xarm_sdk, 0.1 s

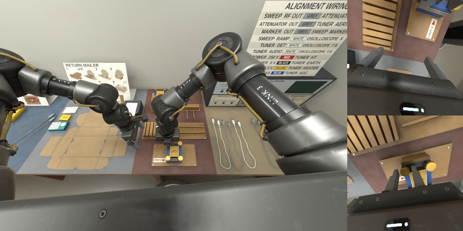R 374 4 90, 0 0 -100, -9 -100 0, 34. L 404 151 123, -2 -21 -98, -100 8 0, 110. Base. Head -4 54. Camera 123 -6 688, 58 -4 -81, -8 -100 0
right.set_servo_cartesian([373.5, 3.5, 89.5, -179.9, -0.1, -4.9])
right.set_gripper_position(260)
left.set_servo_cartesian([404.1, 150.9, 122.7, -180.0, -12.1, -94.5])
left.set_gripper_position(850)
base.move(0.0, 0.0, 0.0)
head.move(-4.4, 54.1)

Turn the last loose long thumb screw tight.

right.set_servo_cartesian([373.7, 3.7, 90.5, -179.9, -0.1, 5.7])
right.set_gripper_position(97)
left.set_servo_cartesian([404.0, 151.2, 122.9, -180.0, -12.1, -94.5])
